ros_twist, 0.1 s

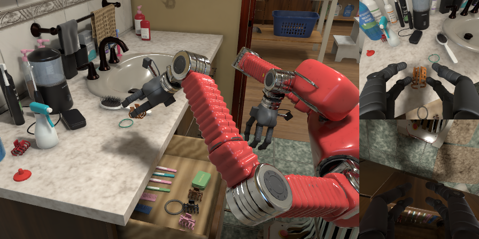R 396 28 784, 21 7 -97, -34 94 0, 27, tips 18 -22 146, 18 21 146, -18 21 146, -18 -21 146. L 742 205 974, 73 -21 -65, -34 -94 -7, 52, tips 18 34 146, 18 -34 147, -18 -24 149, -18 23 149. Camera 413 917 1392, 23 -82 -52, -96 -27 -1

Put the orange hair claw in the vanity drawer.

right_twist: {linear: {x: 0.005, y: -0.007, z: -0.158}, angular: {x: -0.01, y: 0.09, z: 0.00}}
right_gripper: {position: 0.027}
right_thumb: {thumb_x: 0.000, thumb_y: 0.000, thumb_z: 0.000}
right_index: {index_x: 0.000, index_y: 0.000, index_z: 0.000}
right_middle: {middle_x: 0.000, middle_y: 0.000, middle_z: 0.000}
right_ring: {ring_x: 0.000, ring_y: 0.000, ring_z: 0.000}
left_twist: {linear: {x: -0.148, y: -0.184, z: 0.005}, angular: {x: 0.00, y: 0.35, z: -0.08}}
left_gripper: {position: 0.051}
left_thumb: {thumb_x: 0.000, thumb_y: 0.000, thumb_z: 0.000}
left_index: {index_x: 0.000, index_y: 0.000, index_z: 0.000}
left_middle: {middle_x: 0.000, middle_y: 0.000, middle_z: 0.000}
left_ring: {ring_x: 0.000, ring_y: 0.000, ring_z: 0.000}
